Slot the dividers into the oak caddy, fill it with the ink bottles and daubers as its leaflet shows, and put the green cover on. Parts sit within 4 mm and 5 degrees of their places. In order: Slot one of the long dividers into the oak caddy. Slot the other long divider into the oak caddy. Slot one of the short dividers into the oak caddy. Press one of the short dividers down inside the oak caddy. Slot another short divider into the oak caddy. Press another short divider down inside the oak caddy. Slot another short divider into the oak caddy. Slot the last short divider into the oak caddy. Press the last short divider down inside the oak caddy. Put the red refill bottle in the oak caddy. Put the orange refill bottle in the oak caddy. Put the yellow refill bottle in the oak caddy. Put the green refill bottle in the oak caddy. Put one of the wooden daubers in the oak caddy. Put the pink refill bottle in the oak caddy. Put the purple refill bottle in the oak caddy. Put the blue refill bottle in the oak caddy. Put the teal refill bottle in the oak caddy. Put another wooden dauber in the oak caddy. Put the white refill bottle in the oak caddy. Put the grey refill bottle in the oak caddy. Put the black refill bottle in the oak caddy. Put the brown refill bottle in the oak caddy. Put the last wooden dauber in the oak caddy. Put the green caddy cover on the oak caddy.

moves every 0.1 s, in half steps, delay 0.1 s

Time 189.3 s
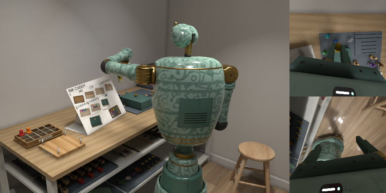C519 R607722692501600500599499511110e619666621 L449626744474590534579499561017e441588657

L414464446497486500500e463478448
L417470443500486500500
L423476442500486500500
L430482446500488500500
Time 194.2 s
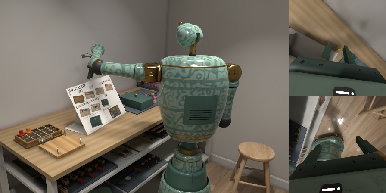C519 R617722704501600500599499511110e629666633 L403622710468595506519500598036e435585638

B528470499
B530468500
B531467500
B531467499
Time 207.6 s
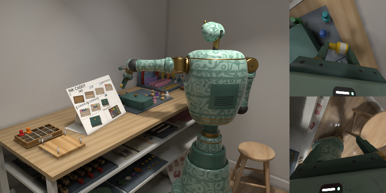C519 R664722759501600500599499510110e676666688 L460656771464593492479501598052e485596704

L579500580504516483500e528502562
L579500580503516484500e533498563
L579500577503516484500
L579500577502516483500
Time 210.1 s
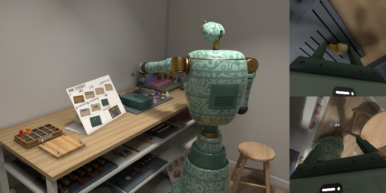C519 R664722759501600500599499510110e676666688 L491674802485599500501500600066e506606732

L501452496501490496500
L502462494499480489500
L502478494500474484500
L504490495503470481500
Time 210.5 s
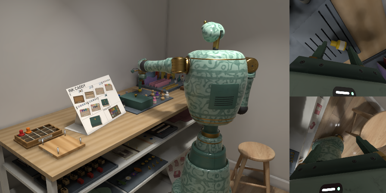C519 R664722759501600500599499510110e676666688 L492666802489599499493500600066e504602731

L504498493503468481500
L504500493504468483500
L504500495504468483500
L504500495507470482500
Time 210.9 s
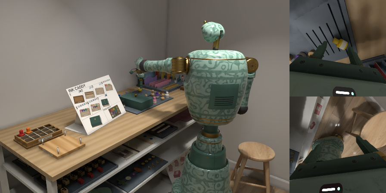C519 R664722759501600500599499510110e676666688 L492665801502600501470500595066e502602729

L504500495507470482500e481496476
L504498495509470484500
L503498497510470485500
L501500496510470485500
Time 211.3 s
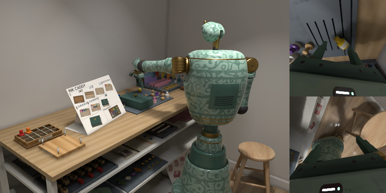C519 R664722759501600500599499511110e676666688 L493665800515598510446500584066e497602723

L503498497512468484500
L503498497513470485500
L501498498512470486500
L501498498513468488500
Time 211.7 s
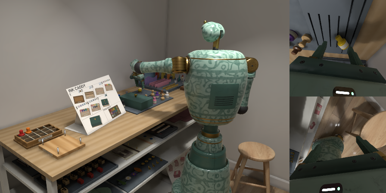C519 R664722759501600500599499511110e676666688 L493665799521595522428500570066e492603715

L501498498515470489500
L500498497515470489500
L498496499515470489500
L497498497516470490500
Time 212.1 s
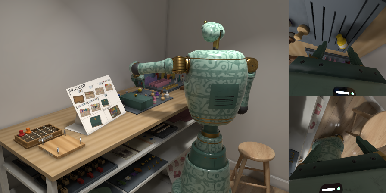C519 R664722759501600500599499510110e676666688 L493665799522590537414500551066e488604707

L497498497518468492500
L497496497517468493500
L497496497517470493500
L496500499518470494500
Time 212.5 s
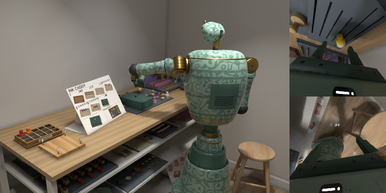C519 R664722759501600500599499510110e676666688 L493665799517584551405500532066e485603700

L496500499518470497472
L497502497517472499500
L497504497515474498500
L498508499510482498500
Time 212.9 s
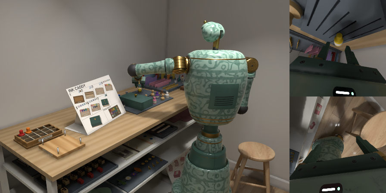C519 R664722759501600500599499510110e676666688 L492665799506577564401499510037e483603695

L501508498506492500500
L501506498
hold
hold
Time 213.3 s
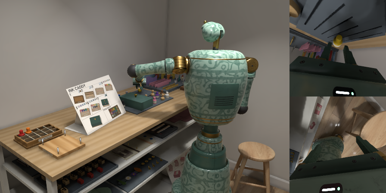C519 R664722759501600500599499510110e676666688 L491667799501573568400500502038e483603693

hold
L502508501500498500500
L500518503
L500528503500498500500
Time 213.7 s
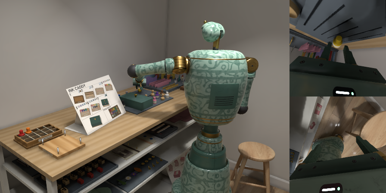C519 R664722759501600500599499510110e676666688 L492668799501573568400500501038e483604693

L500532500
L501526498
L501518498
L500510500
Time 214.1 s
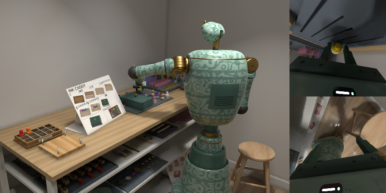C519 R664722759501600500599499511110e676666688 L492674799500573568400500500038e484607695

hold
hold
L501498498500500500462
hold
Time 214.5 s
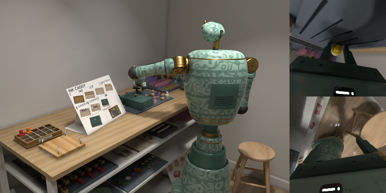C519 R664722759501600500599499510110e676666688 L492675799500573568400500500035e484607695

hold
hold
L500496500
L500488500
L500476500e496484499
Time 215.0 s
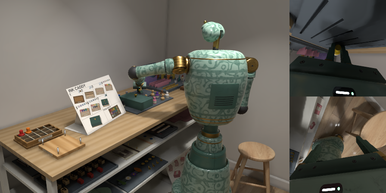C519 R664722759501600500599499510110e676666688 L492674799500573568400500500017e484607695

L498464499
L498454499
L490442494494506500500
L479432487489512501500
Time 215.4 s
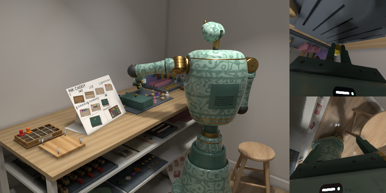C519 R664722759501600500599499510110e676666688 L490664799501574567400500502017e483602693

L469438478480520501500
L460448473476526503500
L457454473476528503500
L454452471475530505500
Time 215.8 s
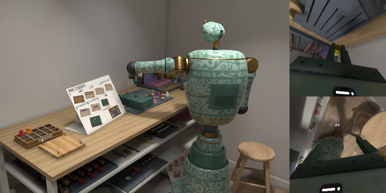C519 R664722759501600500599499510110e676666688 L483653794510584554402499519017e482597692

L454448468473530506500
L452442464475530507500
L452444458477528509500
L450442454477528512500
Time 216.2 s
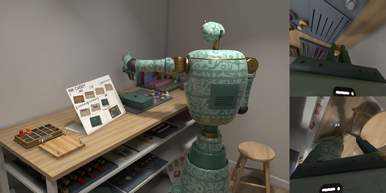C519 R664722759501600500599499510110e676666688 L474642787515591538407500538017e482594696

L450444448478530513500
L451446447478532513500
L449448445480530511500
L452452448481528513500
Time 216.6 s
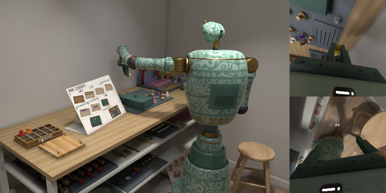C519 R664722759501600500599499510110e676666688 L462629775514597518420500559017e483589700

L461462456487524512500
L469468465488520511500
L478478476491512508500
L488488487496508505500
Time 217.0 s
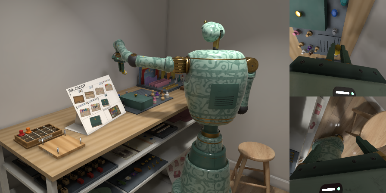C519 R664722759501600500599499510110e676666688 L455623768509599509429500570017e483586701

L494494492
hold
hold
hold
B499501500
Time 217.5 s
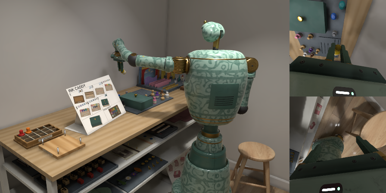C519 R664722759501600500599499510110e676666688 L454622767508599508430500572017e483585701

B498502500
B495505500
B492507500
B490510500
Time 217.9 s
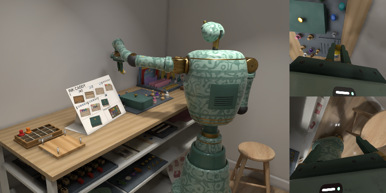C519 R663722758501600500599499510110e675666687 L453622765508599508430500572017e483585700

B488513500
B485515500
B482517501
B480519501
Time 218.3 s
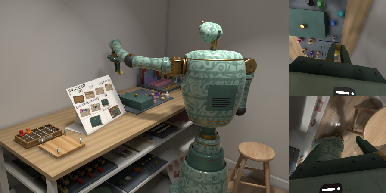C519 R657722750501600500599499511110e669666679 L447622757508599508430500572017e476586691

B478522500
B476524500
B474526500
B472527501
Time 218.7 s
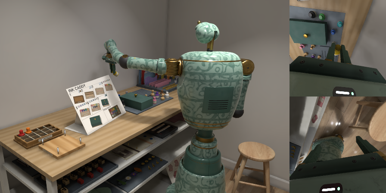C519 R648722739501600500599499511110e660666668 L438622746508599508430500572017e467586680

B470529501
B469530500
B468531500
B467533501
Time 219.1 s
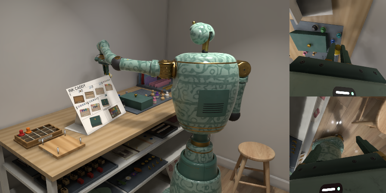C519 R636722724501600500599499511110e648666653 L427622731508599508430500571017e456585665

B466533501
B465534500
B465534500
B464535501
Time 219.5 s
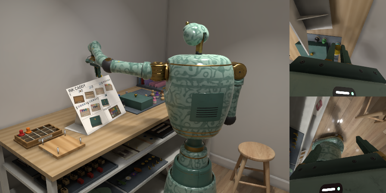C519 R625722710501600500599499511110e639666641 L415622716508599508430500571017e446586653

B464535501
B465535500
B465535500
B466533501
